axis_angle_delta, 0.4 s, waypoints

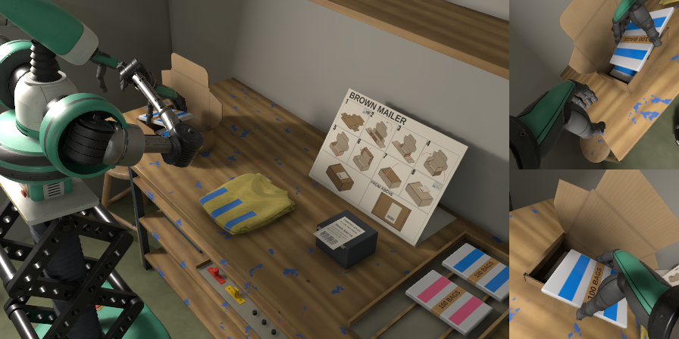R 442 155 125, -1 1 -100, 100 7 -1, 96, tips 16 -16 122, 21 108 123, 4 108 125, -13 108 122, -28 101 104. L 373 373 157, -1 -2 -100, -94 35 1, 45, tips 15 -17 125, 21 -77 125, 4 -77 125, -13 -78 122, -27 -80 109. Base. Camera -334 -1323 1060, 50 64 -58, 79 -62 0

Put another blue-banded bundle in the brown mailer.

right position: -0.1 -0.2 0.1; rotation: 0.89 -0.45 0.02 0.1; gripper: 9.4; thumb: -0.2 4.0 0.5; index: -0.2 -1.4 0.4; middle: 0.2 -1.1 0.2; ring: 0.1 -1.2 0.3; little: 0.0 0.1 0.0
left position: -0.1 -0.2 0.1; rotation: 0.91 -0.42 -0.01 0.2; gripper: 4.5; thumb: 0.0 0.0 0.0; ring: 0.0 0.0 0.0; little: 0.0 0.0 0.0
base: 0.0 1.4 0.0
